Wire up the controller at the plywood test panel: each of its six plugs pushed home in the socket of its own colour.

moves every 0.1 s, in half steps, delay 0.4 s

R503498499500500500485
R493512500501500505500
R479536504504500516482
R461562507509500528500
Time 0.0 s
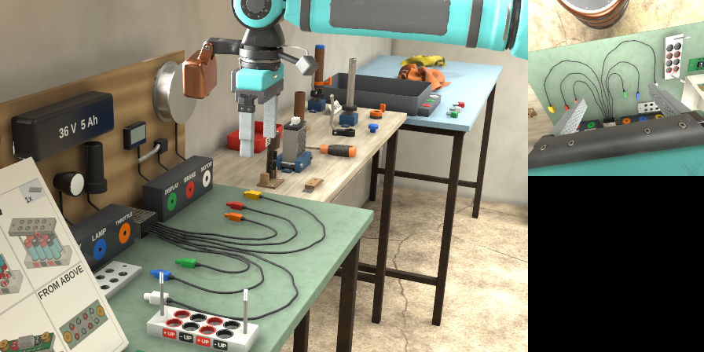C519 R501589542500600500470500405110

R453576509512498538485
R447580510514498543500
R449578511514498548484
R450574510514500548500
R453572509515500549485
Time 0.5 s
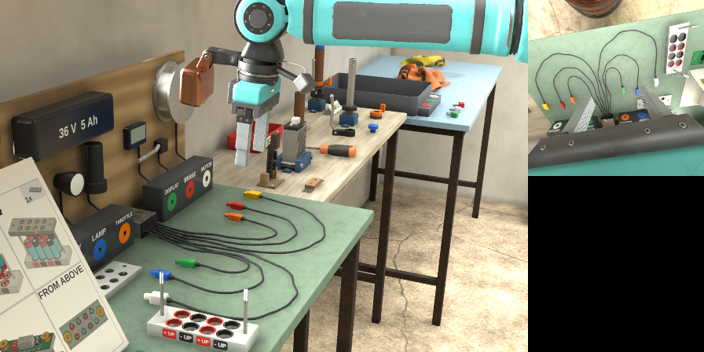C519 R496596543490599503470500405069

R453572509515498549500
R453574509515498549496
R450580510515498546500
R450586510512500542500
R456580507508500533500
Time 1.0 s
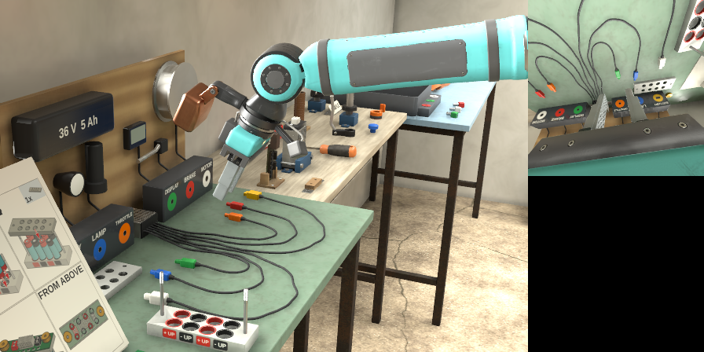C519 R485613545458590513470500404033

R467568504
R481546500502498508500
hold
hold
hold
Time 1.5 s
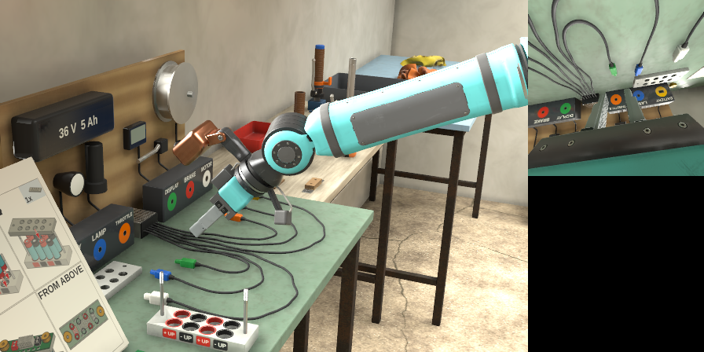C519 R475631547434572520471500404029

hold
R502498501
R502502501
R499516502500504500500
R496532502500506500500
R493542503
R493542503
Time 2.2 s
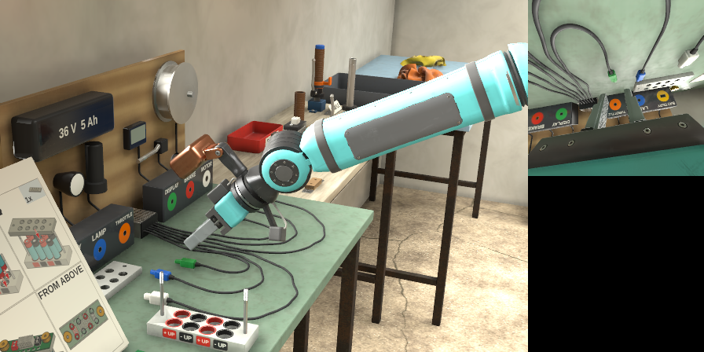C519 R473635548432571520472500404029

R496536502502502501500
R496528502500502500494
R497516501
R499506502500500500500
hold
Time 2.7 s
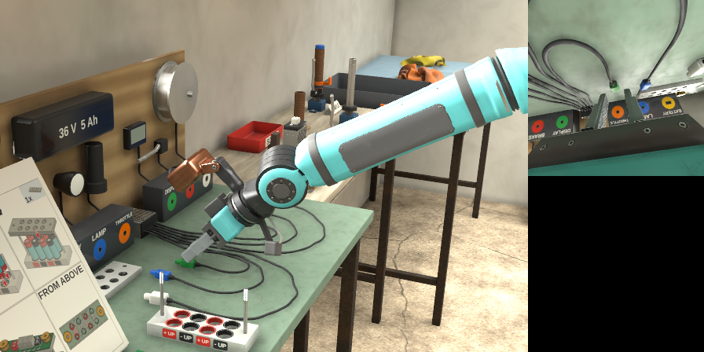C519 R472643548433571521469500405029

hold
R503498499500500500476
hold
hold
hold
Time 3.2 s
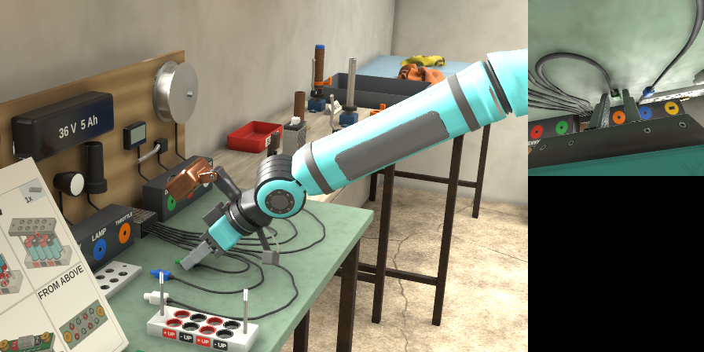C519 R471646549433571522469500405023

R501472505
R501444514
R502418540500502500500
R504416568
R508434600500504500500
R510460620500506500500
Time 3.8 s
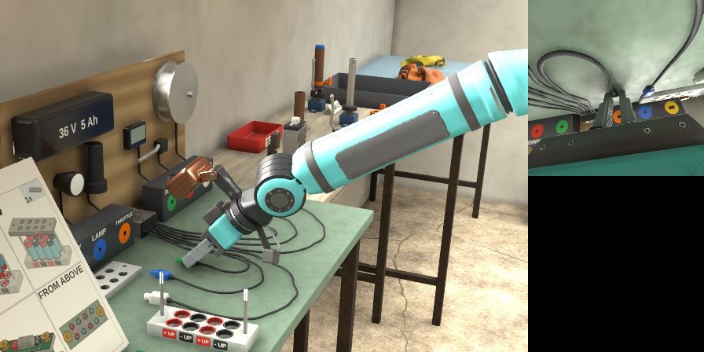C519 R471644549433571522469500405013

R512484633502506501500
R511498637502506501500
R509508638502506501500
R500514633502506501500
R482524617502506501500
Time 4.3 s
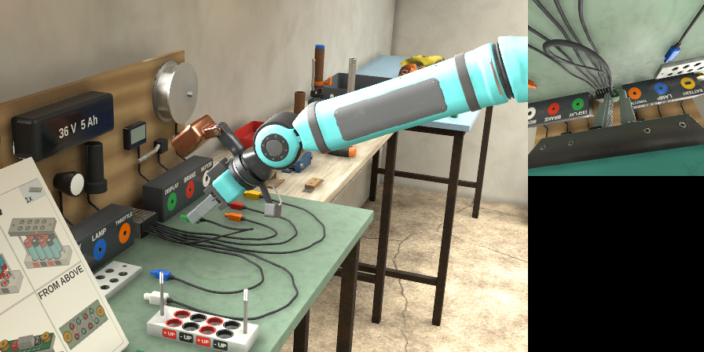C519 R472630567434571523467500406013

R468534597
R461534565
R463530539500502500500
R476516513
hold
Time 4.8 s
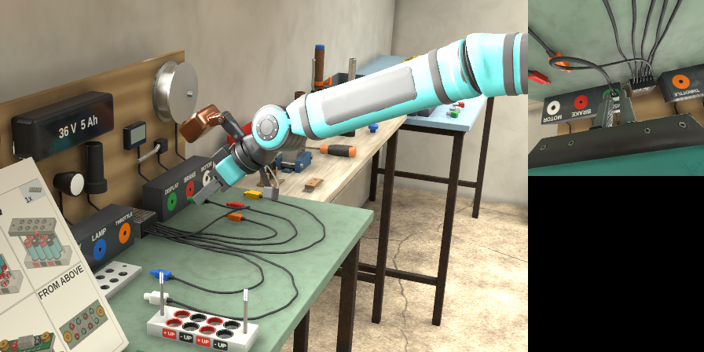C519 R471633595434571526463500407013

R498500499
hold
hold
hold
hold
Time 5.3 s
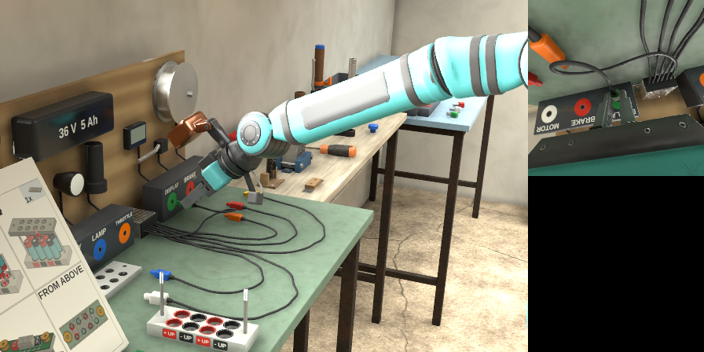C519 R465639602435571527462500407013

R504496498
R504494498
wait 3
R497498498
R493500500
R489500503
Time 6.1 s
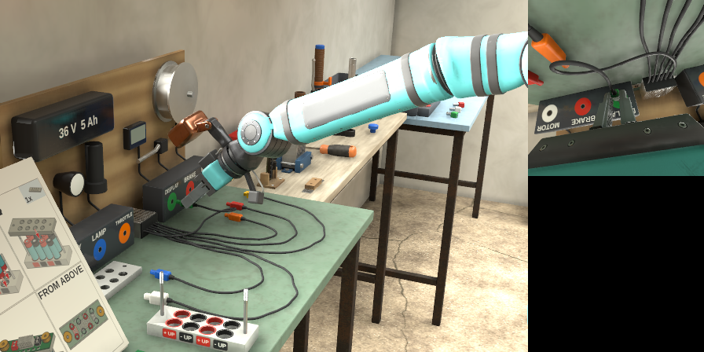C519 R465638602435571527462500407013

R488500504
R488496504
R486496503
R485496505
R483498506
R480498507
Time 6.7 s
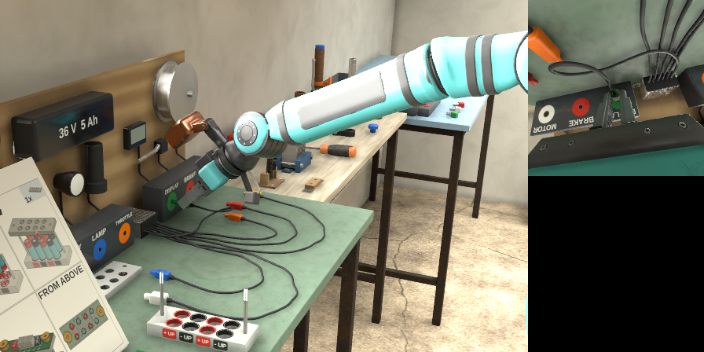C519 R463639602435571526462500407013

R480498507502500501500
hold
hold
hold
R496498500
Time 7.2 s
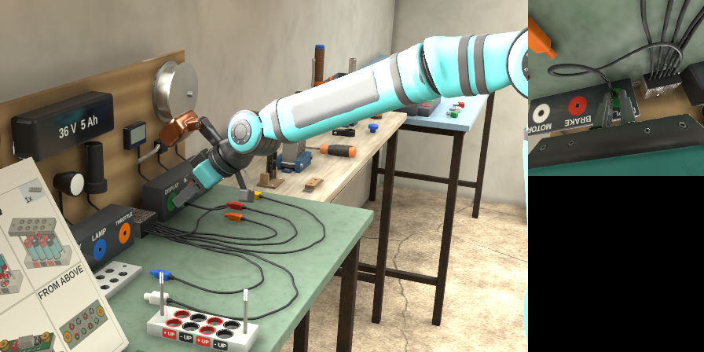C519 R460639603435571526462500407013

R504498498
R505498496
hold
hold
R504498498500500500517
hold
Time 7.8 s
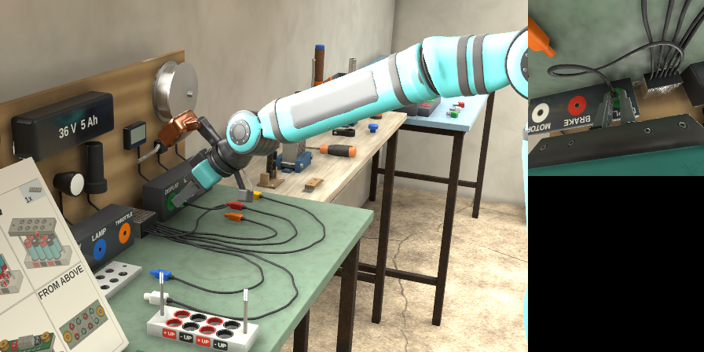C519 R460639603435571527462500407013

hold
hold
R502494497
R509476489
R516456477
